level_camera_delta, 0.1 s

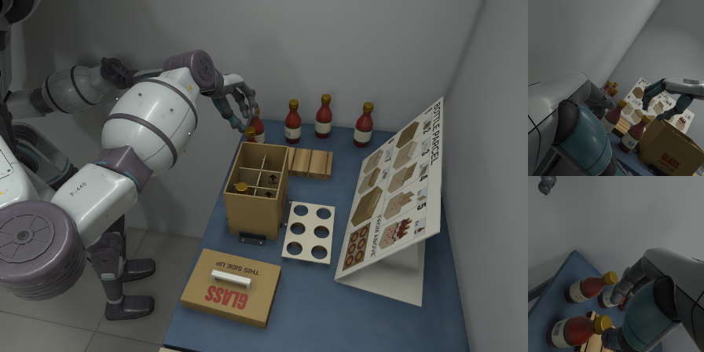R -74 592 792, 37 93 -5, 28 -7 96, 38, tips 21 29 153, 30 87 154, 6 87 154. L -312 631 946, 47 28 -84, -88 24 -41, 119, tips 21 13 152, 30 -130 154, 6 -130 154. Camera 776, -2 72 70, 100 3 0

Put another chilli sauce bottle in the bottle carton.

R513499504499512499500t500500500 L500500500
